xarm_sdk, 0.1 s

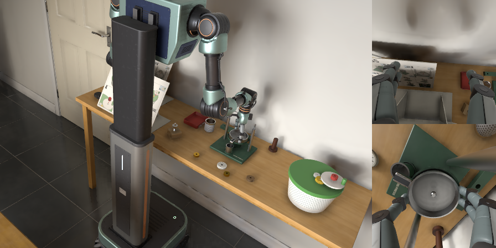R 370 -311 865, 1 0 -100, 82 58 1, 93, tips 0 -57 145, 12 53 147, -12 53 147. L 442 260 1162, 50 2 -87, 5 -100 0, 126, tips 0 75 145, 12 -74 147, -12 -74 147. Base. Camera -1003 -882 1862, 69 46 -55, 60 -79 10
right.set_servo_cartesian([370.2, -311.1, 864.8, 179.6, 0.0, 125.2])
right.set_gripper_position(624)
right.move_thumb(0.0, -56.5, 145.4)
right.move_index(11.5, 53.0, 146.7)
right.move_middle(-11.5, 53.2, 146.5)
left.set_servo_cartesian([441.6, 260.1, 1161.6, -180.0, -29.8, 2.7])
left.set_gripper_position(850)
left.move_thumb(0.0, 75.1, 145.4)
left.move_index(11.5, -74.1, 146.5)
left.move_middle(-11.5, -74.1, 146.5)
base.move(0.0, 0.0, 0.0)

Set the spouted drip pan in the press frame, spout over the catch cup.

right.set_servo_cartesian([370.1, -311.3, 865.1, 179.5, 0.1, 125.2])
right.set_gripper_position(612)
right.move_thumb(0.0, -57.6, 145.4)
right.move_index(11.5, 54.1, 146.7)
right.move_middle(-11.5, 54.3, 146.5)
left.set_servo_cartesian([441.2, 260.3, 1161.8, -180.0, -29.8, 2.7])
base.move(0.0, -0.1, 0.0)
